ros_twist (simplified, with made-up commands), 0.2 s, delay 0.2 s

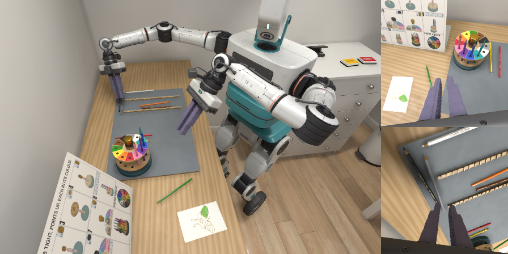R 525 -499 919, 13 43 -89, -56 77 29, 19. L 506 27 1086, 55 -10 -83, -17 -99 0, 13. Base. Camera 824 457 1640, -45 -54 -71, -78 62 2

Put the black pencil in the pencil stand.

right_twist: {linear: {x: -0.036, y: -0.109, z: -0.045}, angular: {x: -0.26, y: -0.25, z: 0.62}}
right_gripper: {position: 0.019}
left_twist: {linear: {x: 0.000, y: 0.000, z: 0.000}, angular: {x: 0.00, y: 0.00, z: 0.00}}
left_gripper: {position: 0.013}
cmd_vel: {linear: {x: 0.000, y: 0.000}, angular: {z: 0.00}}
